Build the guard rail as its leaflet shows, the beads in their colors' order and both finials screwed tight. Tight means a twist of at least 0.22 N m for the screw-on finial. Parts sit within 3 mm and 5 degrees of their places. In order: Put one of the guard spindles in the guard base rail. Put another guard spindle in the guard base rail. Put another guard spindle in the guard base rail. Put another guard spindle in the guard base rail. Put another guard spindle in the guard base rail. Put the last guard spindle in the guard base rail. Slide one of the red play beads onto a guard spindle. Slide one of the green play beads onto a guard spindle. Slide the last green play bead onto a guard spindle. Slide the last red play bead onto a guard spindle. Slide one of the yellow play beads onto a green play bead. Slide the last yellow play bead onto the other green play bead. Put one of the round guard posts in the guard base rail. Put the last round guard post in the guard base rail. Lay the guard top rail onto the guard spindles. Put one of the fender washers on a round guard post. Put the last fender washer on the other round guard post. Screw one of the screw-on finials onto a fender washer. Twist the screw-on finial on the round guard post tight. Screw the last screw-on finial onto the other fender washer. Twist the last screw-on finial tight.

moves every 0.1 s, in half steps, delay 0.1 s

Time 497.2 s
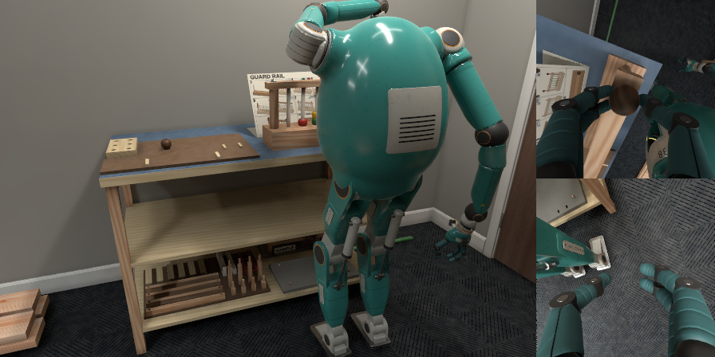C522 R671708556478595524598521507039t500471645i512528647m488528647e677579534 L611537651500600501539501408033t500525645i512475646m488474646e543488620

L500504500500620500500
L500504500500620500500e499508502
L500504500500622500500
L500504500500620500500
L500504500500620500500
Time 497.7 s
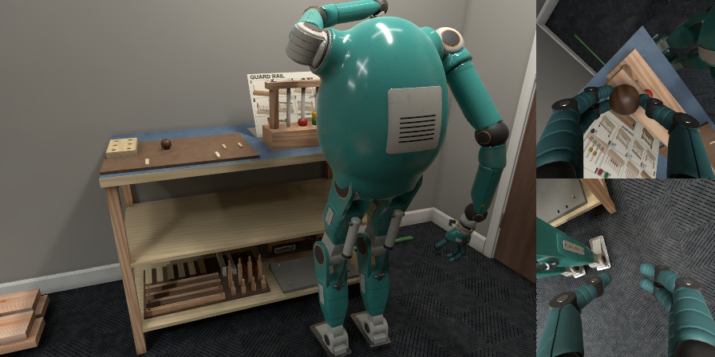C522 R671708556478595524598521507039t500471645i512528647m488528647e677579534 L610537651500600501435501424034t500525645i512475646m488475646e543491621

L501504502501620502500e502506501
L501504502501620502500
L501504502499620502500
L501504502498620501500
L501504502500622500500e500504500
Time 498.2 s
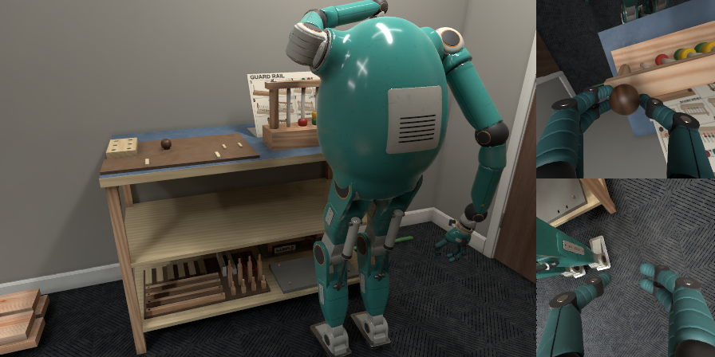C522 R671708556478595524598521507039t500471645i512528647m488528647e677579534 L610538652500600501406500535033t500525645i512475646m488475646e543494621

L502504499500620500500
L502504499501620502500
L502504501501620502500
L502504501500620500500
L502504499500620500500e501502502
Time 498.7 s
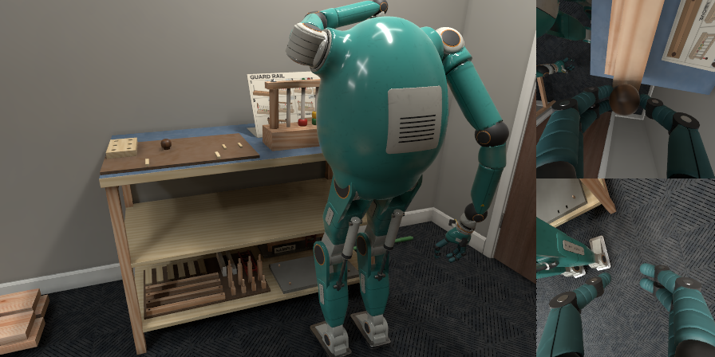C522 R671708556478595524598521507039t500471645i512528647m488528647e677579534 L610538652500600501478499598034t500526645i512475646m488475646e544495621

L502504499500620500500
L502504499501618502500
L502504499500620500500
L502504499500612500500t500490498i500508498m500508498
L502504499500574500500t500497499i500503499m500503499
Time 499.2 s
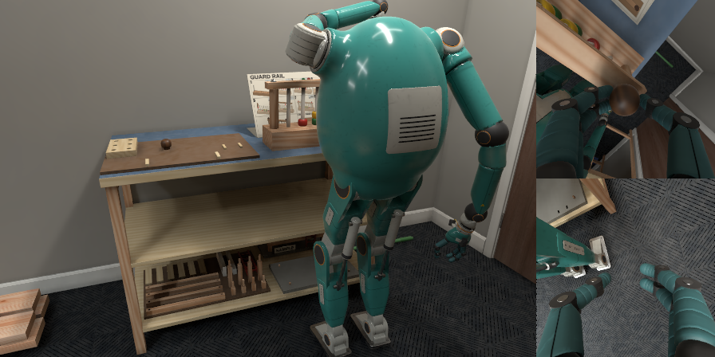C522 R671708556478595524598521507039t500471645i512528647m488528647e677579534 L611538652500600501576499565034t500526645i512475646m488475646e544497621

L502504499500534500500t500501500i500499500m500499500
Lt500502500i500498500m500498500
Lt500503500i500497500m500497500
Lt500502500
hold
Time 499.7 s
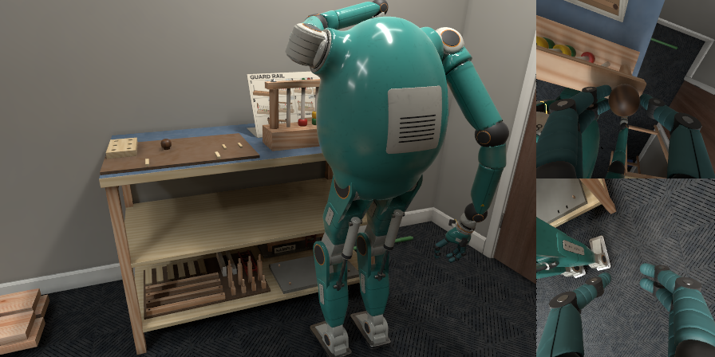C522 R671708556478595524598521507039t500471645i512528647m488528647e677579534 L611538652500600501585499553040t500529645i512472646m488472646e544497621

L500500500500492500500t500501500m500501500e498492499
L498498501500450500500m500500501
L498498501500406500500
L500500500500384500500
L500500500500380500500e499494498
